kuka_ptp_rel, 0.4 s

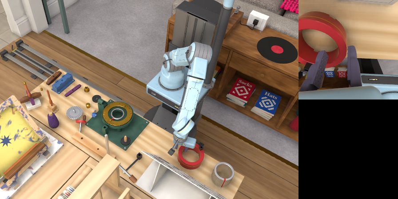R joints -53 38 -25 101 7 52 166, 481 304 90, 1 -1 -100, 32 -95 1, 37. Torso joints 473. Base. Camera 1235 607 1423, -53 -35 -77, -59 81 4

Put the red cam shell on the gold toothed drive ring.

PTP_REL {A1 -3.37, A2 3.99, A3 -4.31, A4 2.32, A5 9.44, A6 -3.21, A7 -5.75}
